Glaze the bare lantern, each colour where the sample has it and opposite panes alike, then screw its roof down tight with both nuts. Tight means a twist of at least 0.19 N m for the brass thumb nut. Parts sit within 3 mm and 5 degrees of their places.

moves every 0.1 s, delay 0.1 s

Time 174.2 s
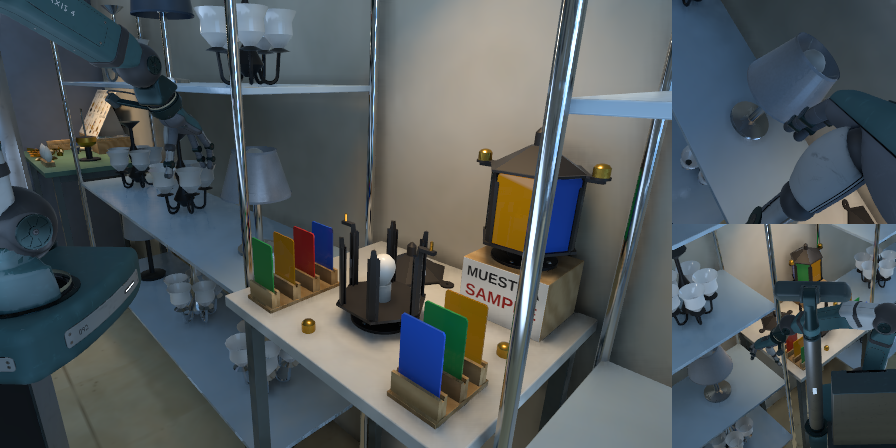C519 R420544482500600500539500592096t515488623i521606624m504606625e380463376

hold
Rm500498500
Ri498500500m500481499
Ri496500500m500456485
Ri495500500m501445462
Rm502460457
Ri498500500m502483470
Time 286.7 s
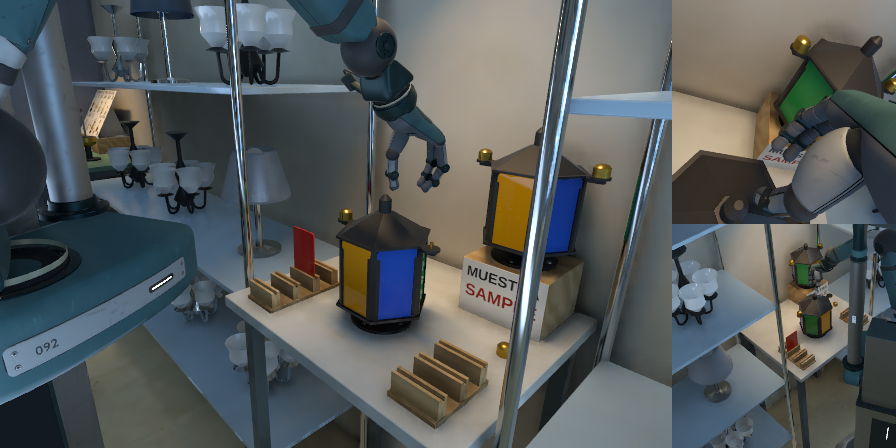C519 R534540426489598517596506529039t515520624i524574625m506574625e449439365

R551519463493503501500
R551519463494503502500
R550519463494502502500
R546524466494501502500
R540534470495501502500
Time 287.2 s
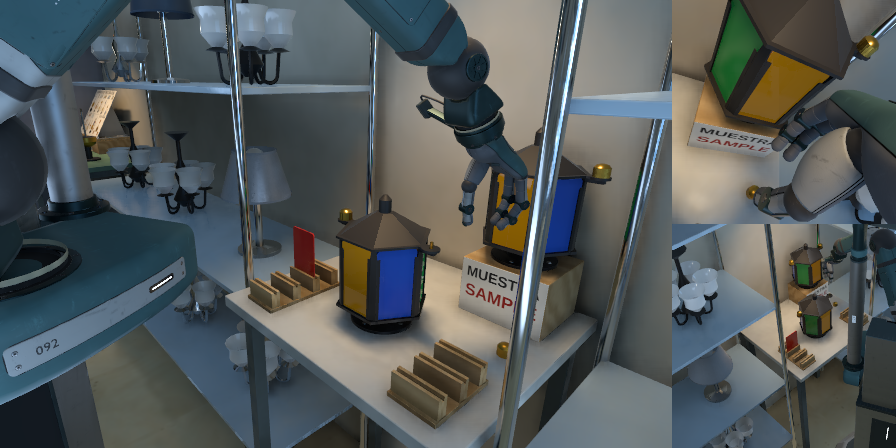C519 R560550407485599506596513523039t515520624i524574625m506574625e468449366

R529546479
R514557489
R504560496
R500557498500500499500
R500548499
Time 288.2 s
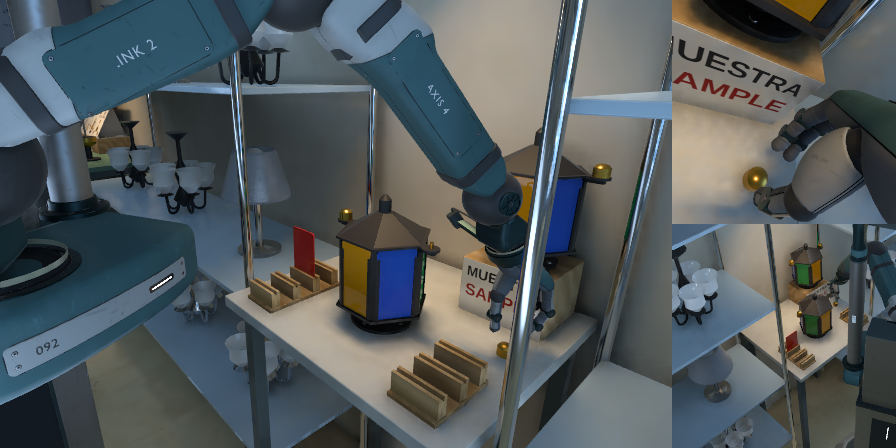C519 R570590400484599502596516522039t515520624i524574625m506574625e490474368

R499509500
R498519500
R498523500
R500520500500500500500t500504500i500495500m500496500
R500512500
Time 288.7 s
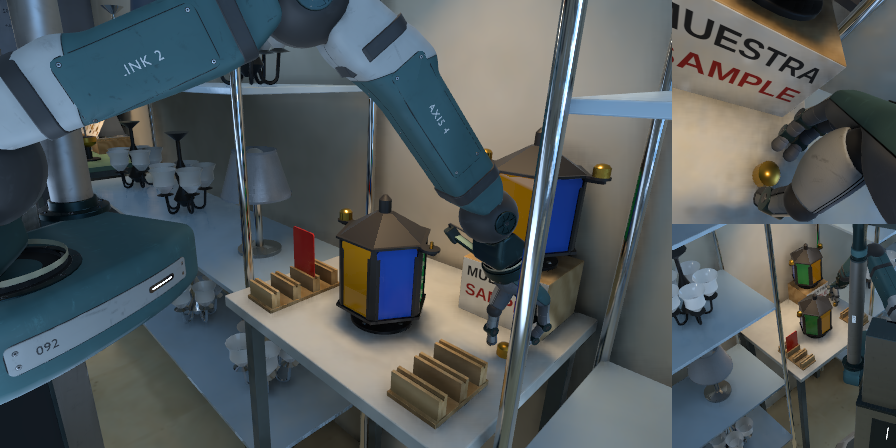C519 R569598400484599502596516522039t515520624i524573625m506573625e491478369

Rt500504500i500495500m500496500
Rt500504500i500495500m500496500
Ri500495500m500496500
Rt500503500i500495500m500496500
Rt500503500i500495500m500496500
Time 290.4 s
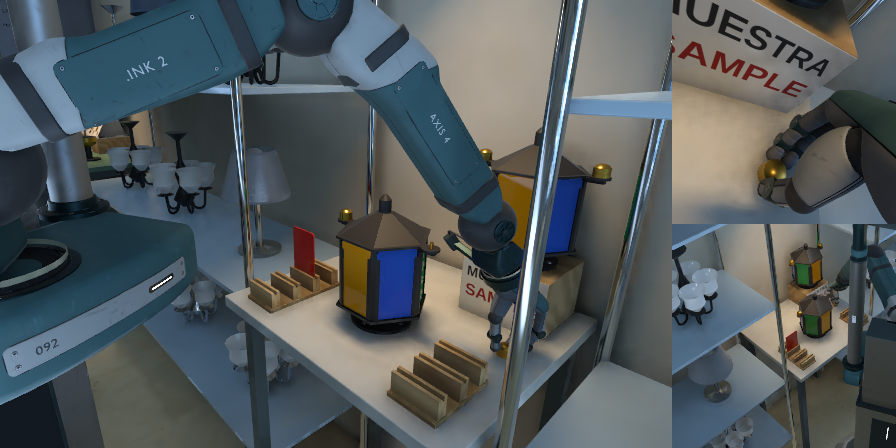C519 R569599400484599502596516522018t515529624i524560626m506563625e492480369

R500479500
R498469500t501507499i499496499m500496499
R496462501t501508498
R487455504500498500500
R478451508500497500500t501509498
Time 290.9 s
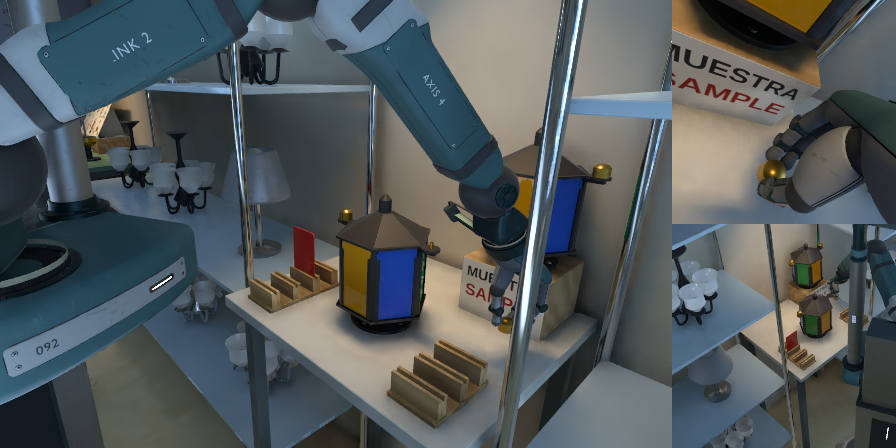C519 R568585400484599502596515522017t515529624i524560626m506562625e488472368

R469451510500496500500i499495498
R463453512500496501500t501508498
R461454513500495501500
R462455513500495501500
R464461513500495501500
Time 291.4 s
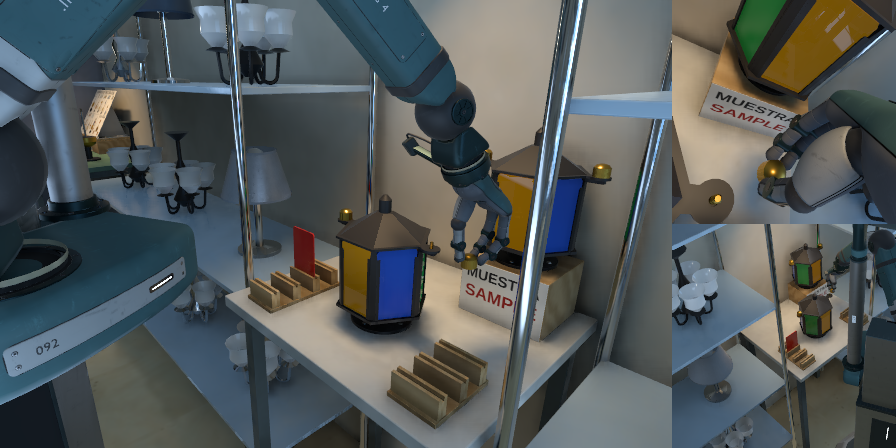C519 R551560406484599501594515530017t515529624i524559625m506562625e471452366

R468470511500495501500
R478489509499496501500
R488505505
R495509503
hold
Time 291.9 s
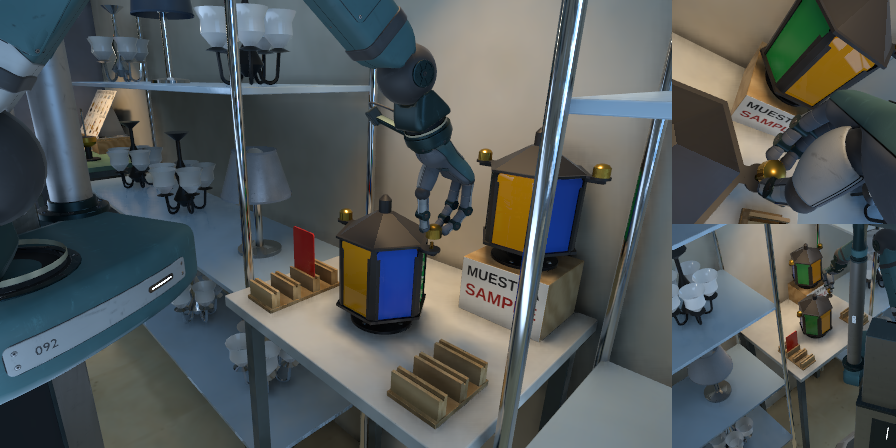C519 R539552410483599500592516535017t515529624i524559625m506562625e459443365

R499500501500500500500
hold
hold
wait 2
R500501499
R500502499
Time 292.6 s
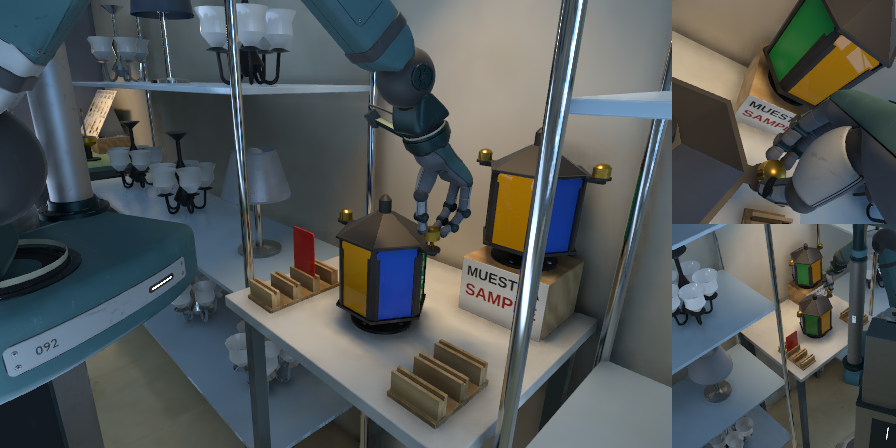C519 R539553410483599500592516535017t515529624i524559625m506562625e459443365

R500504499
R500505499
R500505500
R500505500
hold
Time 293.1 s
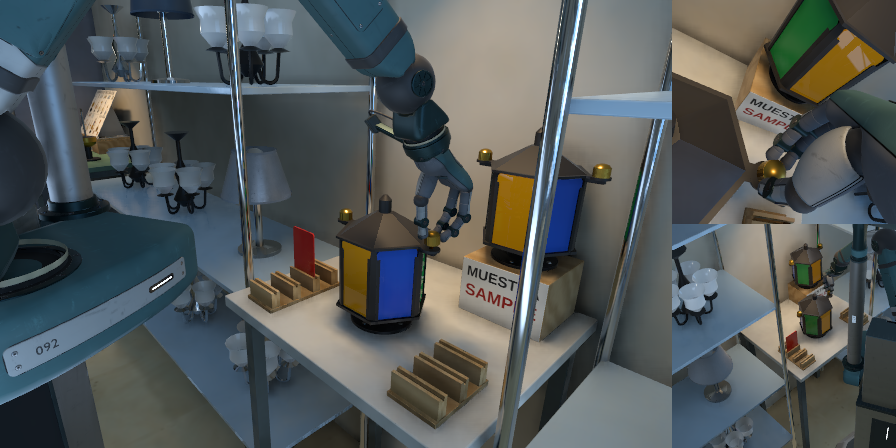C519 R539555410483599500592516535017t515529624i524559625m506562625e460444365

hold
R500500499
hold
Rt501506499i499497499
R500499500t500502500i500499500m500499500
R500498500t500499500i500501500m500501500
Rt500497500i500503500m500503500
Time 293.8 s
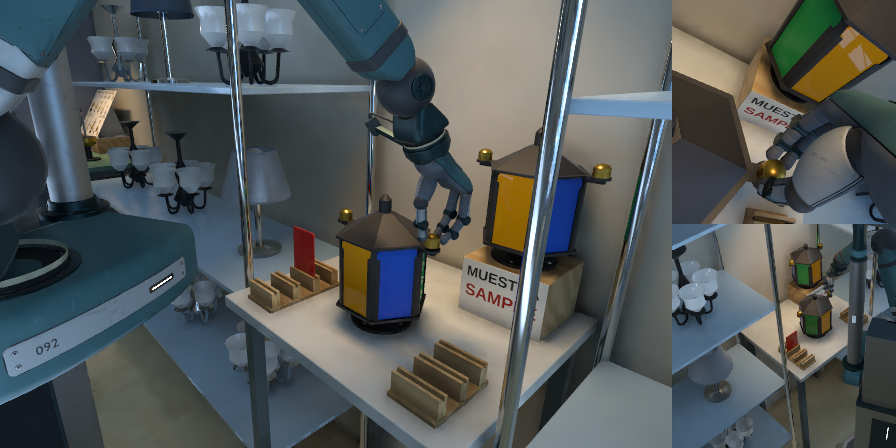C519 R539555410483599500592516535018t515528625i524561626m506563626e460444366

R500499500500499500500t500495500i500505500m500505500
R500502500497497502500t500488500i500515500m500512500
R501506501495495505500t500492500i500512500
R503509503493493507500
R504510503493492507500
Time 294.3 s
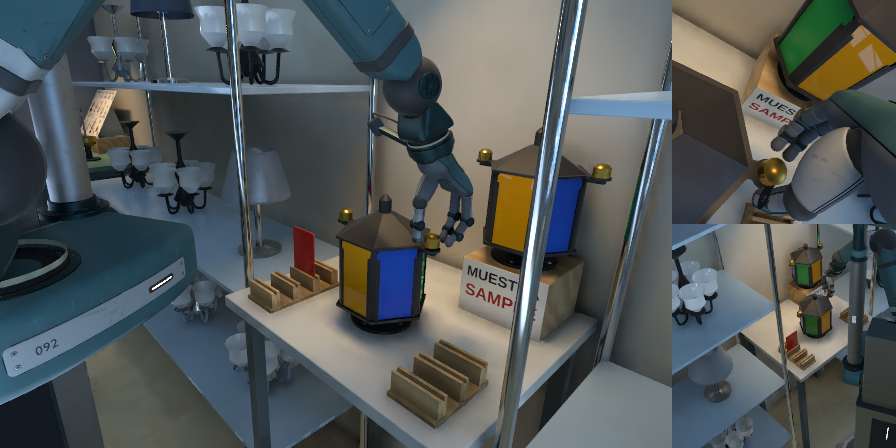C519 R539557410479598494589522539041t515518625i524574626m506575626e462446366

R507507504496495504500
R509504505499498501500
R506501508500499500500
R502500510500498500500t500503500
R503500511
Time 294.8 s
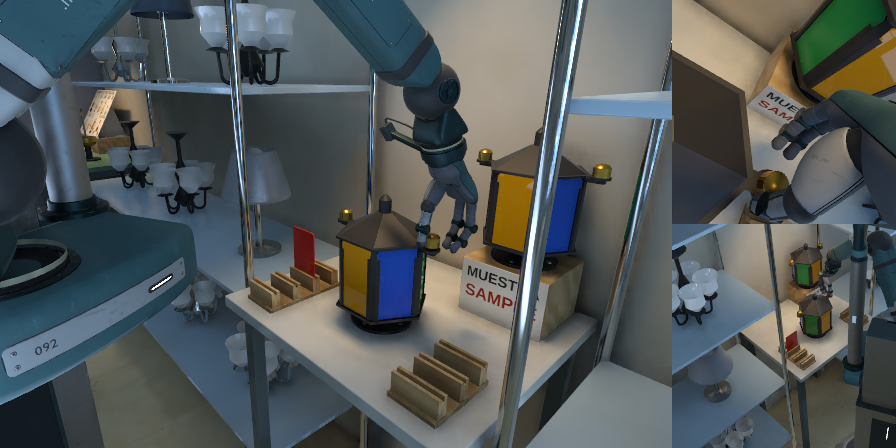C519 R542559413474596487585529544048t515513625i524575626m506576626e468451370

R506500510t501508500
R510499507t501509499
R512499503t499511499
R512499498500501500500t496512498
R510500494500502500500t492511499
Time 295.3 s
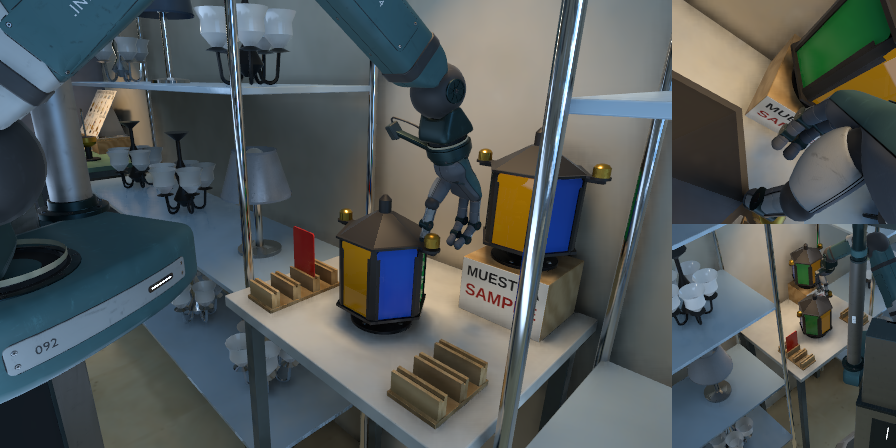C519 R545559416474596486585529545045t522516625i524575626m506576626e470453372

R507500490500502500500t490507499
R503501488500501500500t488503499
R497501488500501500500t489497500
R493501490t492493501
R490500494t496490501
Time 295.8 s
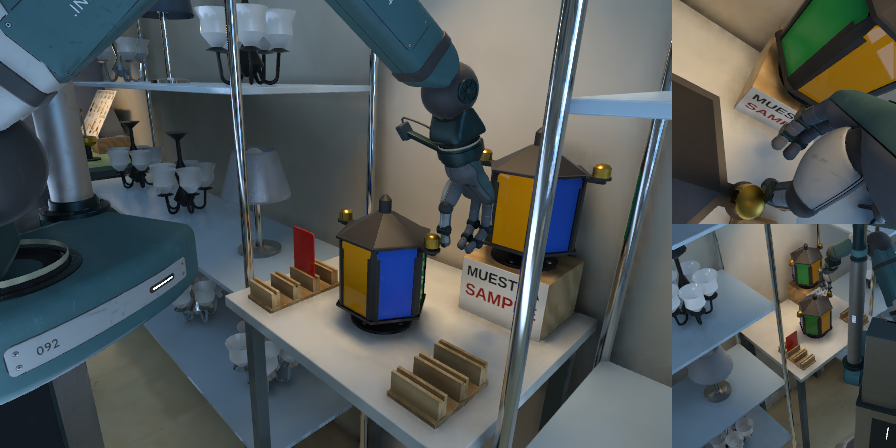C519 R547559411473596487586529541031t512529622i524575626m506576626e471453370

R489500498t499489501
R488500502500499500500t503489501
R489500506500498500500t505490502
R493499509500498499500t508493502
R497499511500498500500t510497501
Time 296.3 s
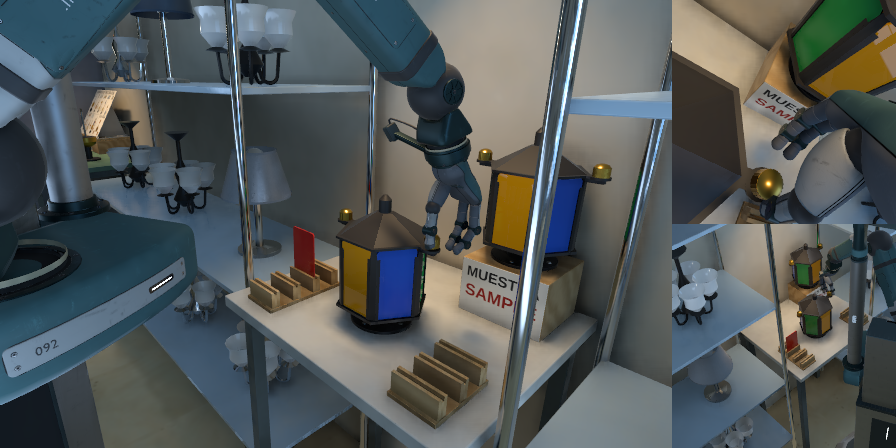C519 R542559412474596487585529543047t507514624i524575626m506576626e468451370

R502500511t510502500
R506500510500499500500t508505500
R509500506t504507500
R510499502500501500500t501509500
R511499498t499510500
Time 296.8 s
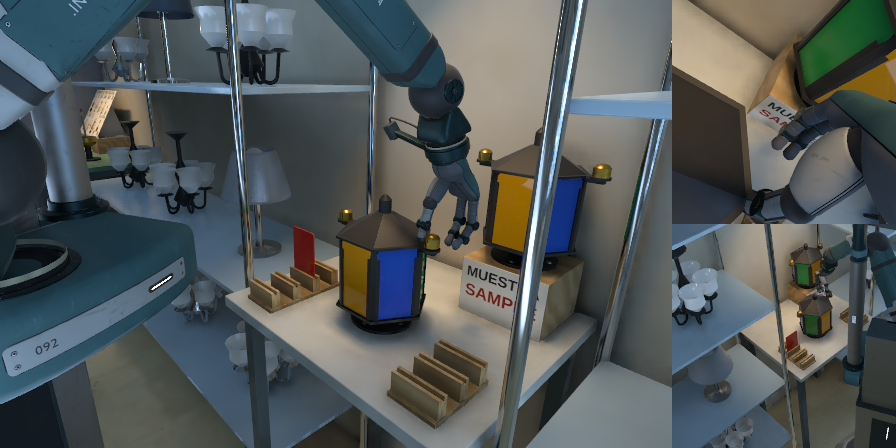C519 R544559416474596486584530545050t521511625i524575626m506576626e469453372

R510500494500502499500t496510499
R506501490500502499500t494508499
R503501488500502500500
R498501487t490500500
R494501488500501500500t487495501
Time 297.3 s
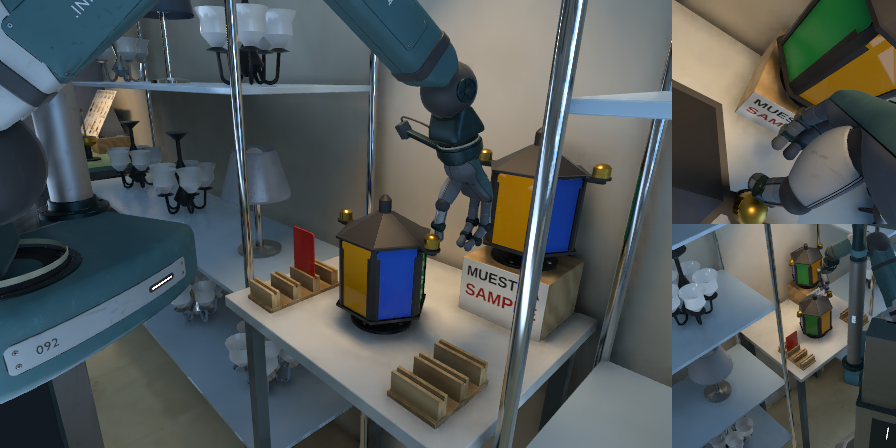C519 R548559413474596487586529542033t524528623i524575626m506576626e471454371

R489502492500500500500t486490501
R486502496500499500500t488485502
R485502501500498500500t494482502
R488501505500498500500t500484502
R493500505t504488501
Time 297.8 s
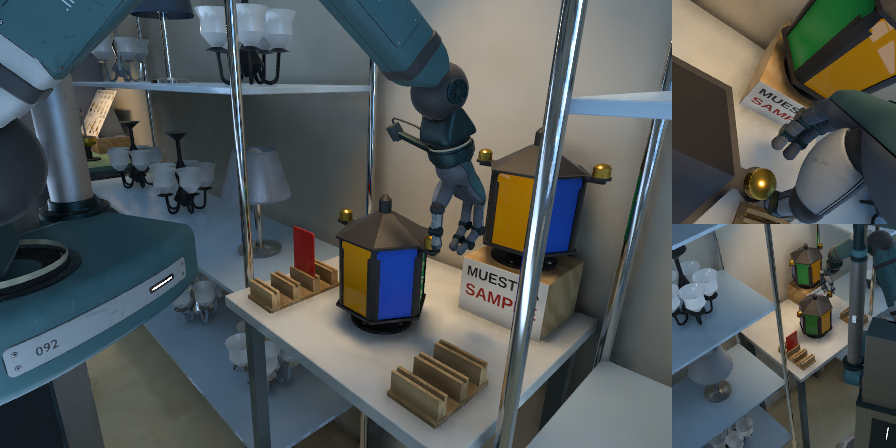C519 R543559410474596487586529542042t505519623i524575626m506576626e469451369

R497500503500499500500t507494501
R500500500t507499501
Rt506504501
Rt504507500
Rt503508500
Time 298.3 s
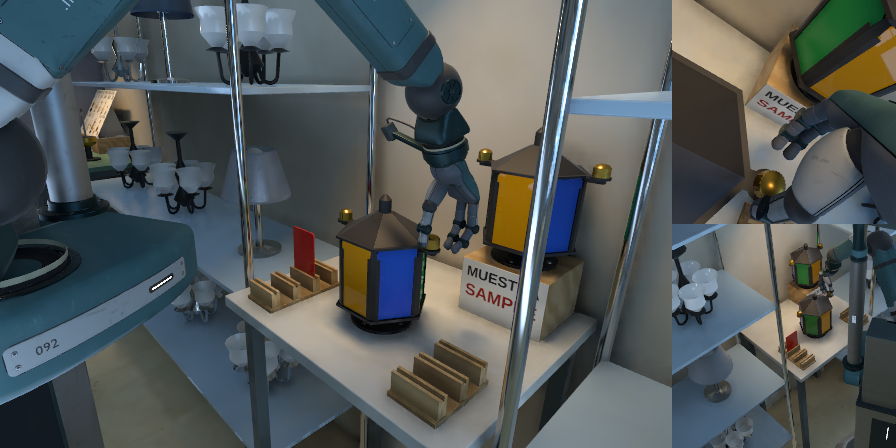C519 R542559412474596487585529543049t513512625i524575626m506576626e468451370

R500500503t503508500
R499500507500499500500t503508499
R501500510t504509499
R505500511500499500500t503510499
R509499509t502511499
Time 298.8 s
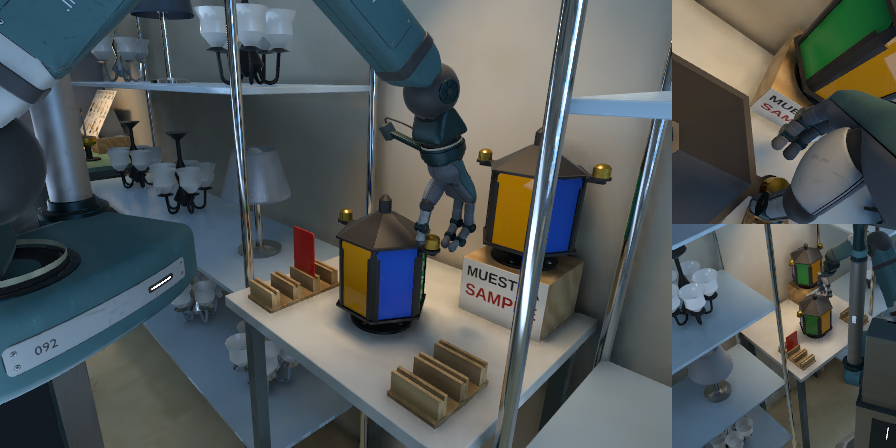C519 R542559414474596486585530544047t516514625i524575626m506576626e468451371

R511499505
R512500500t497510499
R511500496500501499500t495507499
R508500492500502499500t492505499
R504501489500502500500t490501500
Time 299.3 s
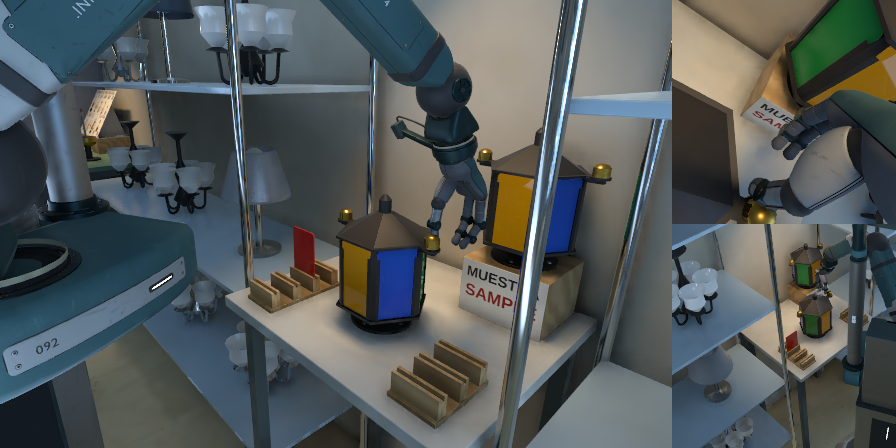C519 R547559415474596487585529544035t521525624i524575626m506576626e471454372

R500501488500502500500t492497500
R495500489t494493501
R492500492t497491501
R489500496t499488502
R488500500500499500500t501487502
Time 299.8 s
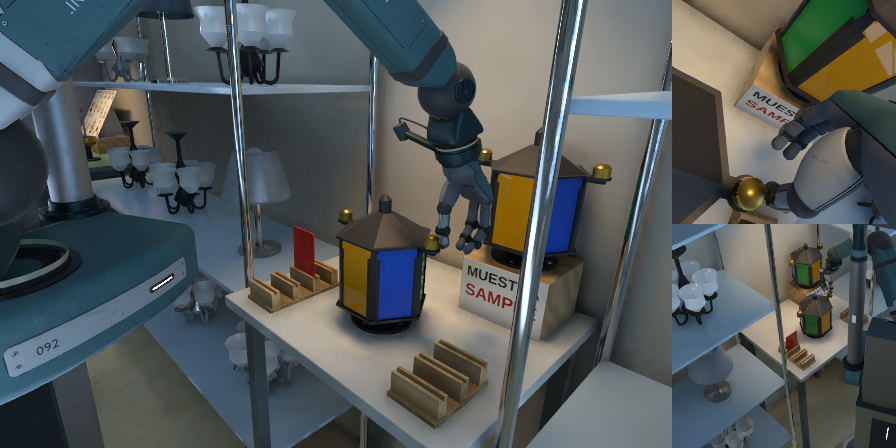C519 R546559410474596487586529542034t510527623i524575626m506576626e470452370

R488500504500498500500t505487502
R490500509500498500500t508490501
R494500514500497500500t510496500
R500500516t509500500
R505500515500498500500t506504500
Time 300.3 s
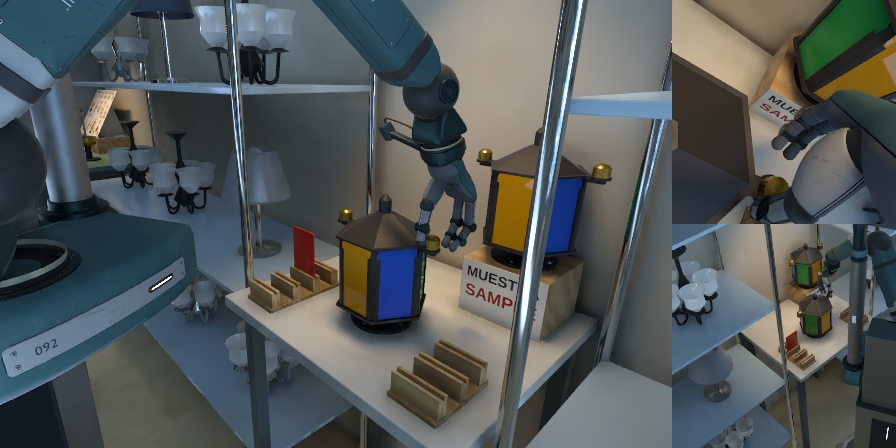C519 R541559414475596486584529545050t514511624i524575626m506576626e468451371

R510499511500499500500t503505500
R513500505t499505500
R514500499500502500500t497504500
R513500493500503500500
R510500489500503500500
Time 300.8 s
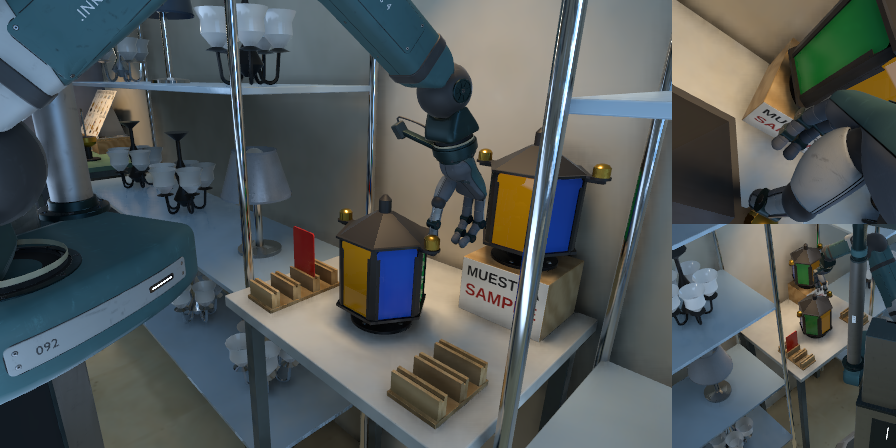C519 R547559417474596486585529545044t517517625i524575626m506576626e471455373

R506500485500503500500
R501500484500503500500
R495499485
R490499489t499498500
R486500494t499495501
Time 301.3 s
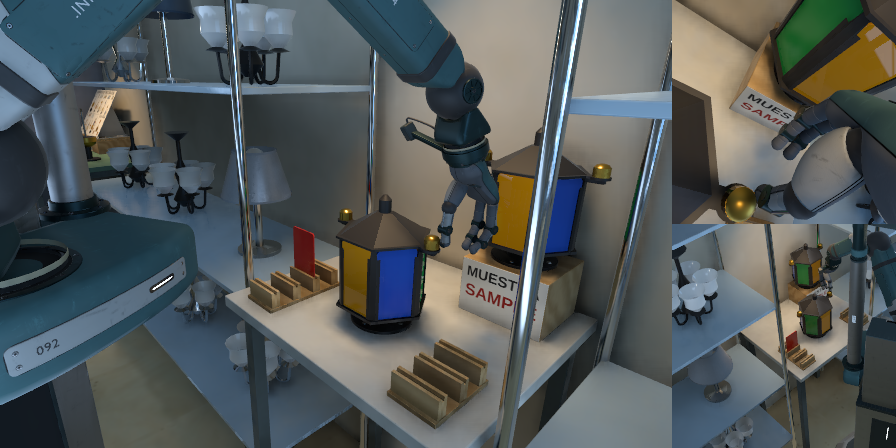C519 R549559410474596487586529541039t515522624i524575626m506576626e472454370

R484500500500499500500t500494501
R484500506500498500500t502493501
R487500512500497500500t506493501
R492500516500497500500t509497500
R499500517500497500500t509502500
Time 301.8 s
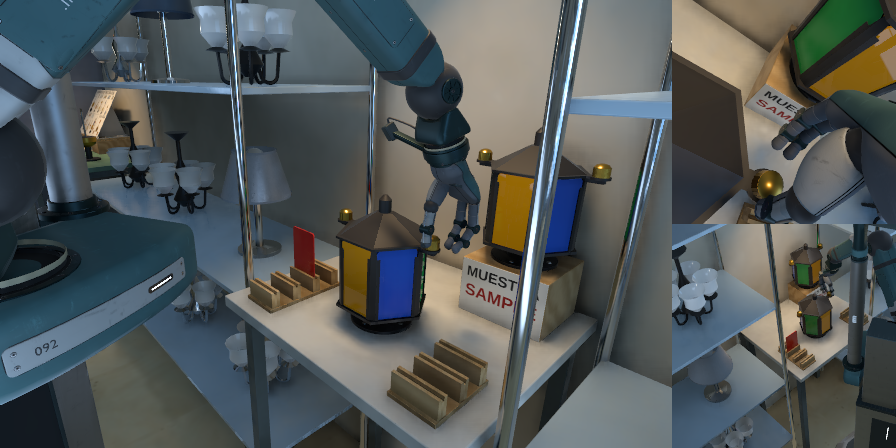C519 R542559412474596487585529544049t511512625i524575626m506576626e468451370

R506500515t506505500
R510500511t503505500
R513500506t500504500
R514500500500501500500t497503500
R513500493500502500500
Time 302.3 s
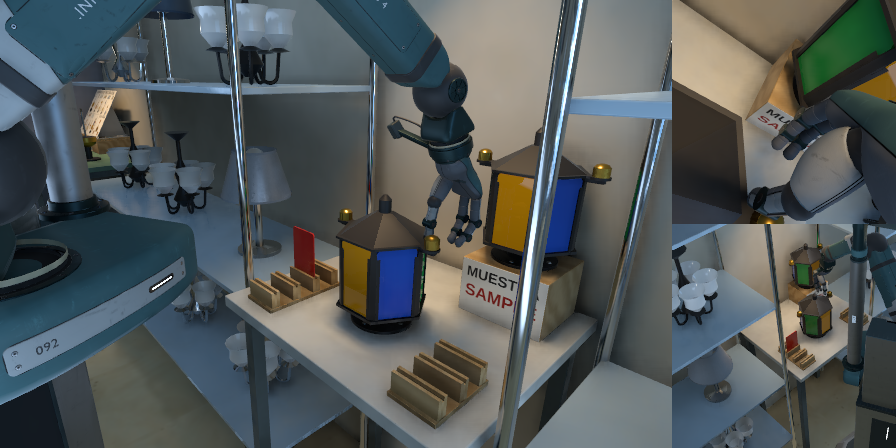C519 R546559418474596486584529546043t518517625i524575626m506576626e470454373

R510500488500503500500
R506499486500503499500t499500500
R501500485500503499500
R495500485500502500500
R490500488t498497500
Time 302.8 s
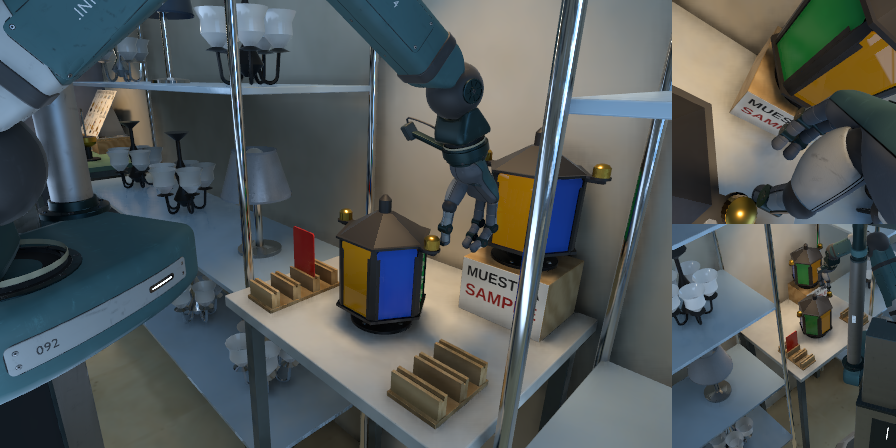C519 R550559412474596488586529541039t517522624i524575626m506576626e472454371

R485500493t498494500
R484500500500499500500t500493501
R484501506500498500500t502492501
R488500508500498500500t506492501
R494499506t509496501
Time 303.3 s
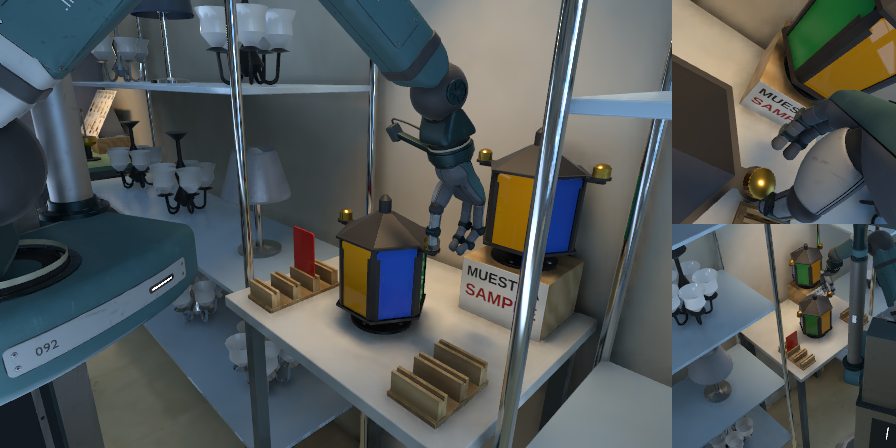C519 R543559411474596487586529543045t508516624i524575626m506576626e468451369

Rt509500500
Rt507503500
Rt505505500
R499500504500499500500t502506500
R498500510500498500500t501507499
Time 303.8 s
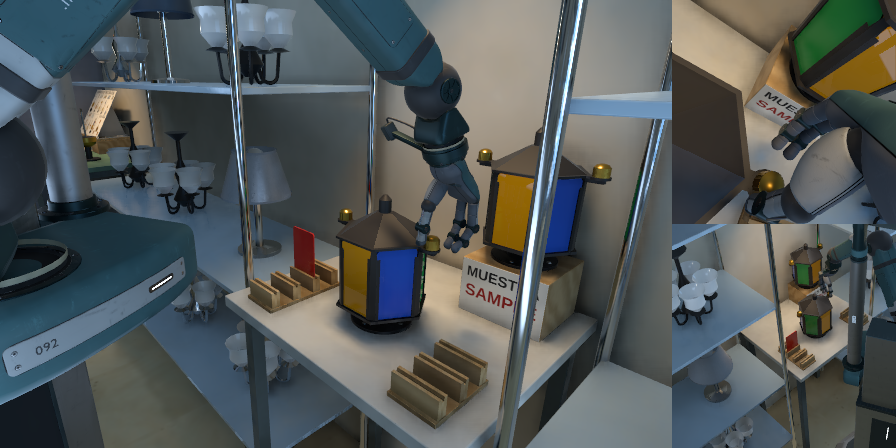C519 R542559412474596487586529543048t518513625i524575626m506576626e468450370

R501500514500497500500t500507499
R505500515t499507499
R510500511500499500500t497505500
R513500505t497501500
R514500499500501500500t498498501
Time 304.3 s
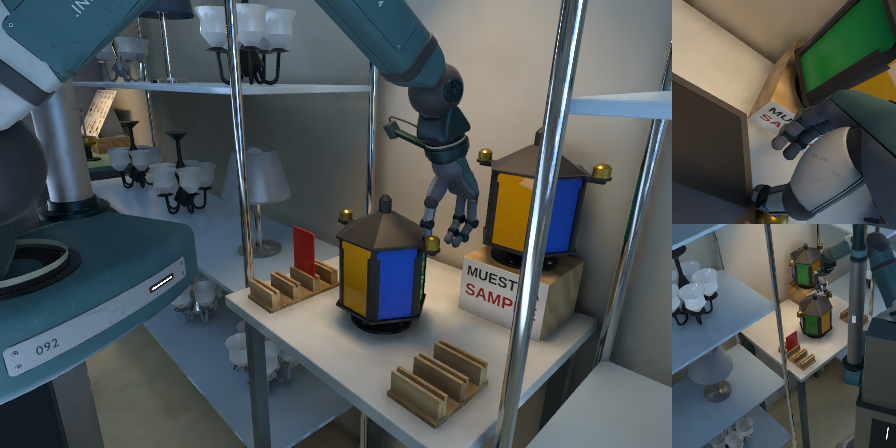C519 R545559418475596486584529546040t517521624i524575626m506576626e469453373

R513500494500503500500
R510500489500503500500t499498500
R506500485500503500500
R501500484500503500500
R495500485
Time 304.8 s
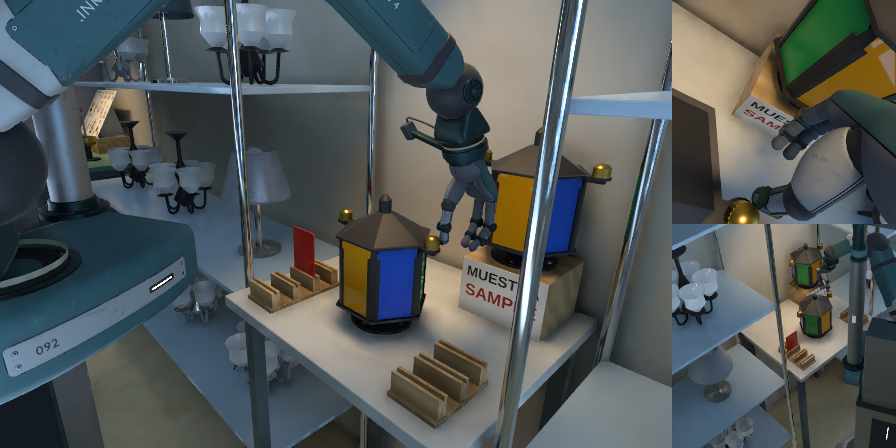C519 R550559412474596487586529541041t516520624i524575626m506576626e472455371

R490499489
R486500493t499496501
R484500500500499500500t501494501
R484500506500498500500t502493501
R488500508500498500500t506493501
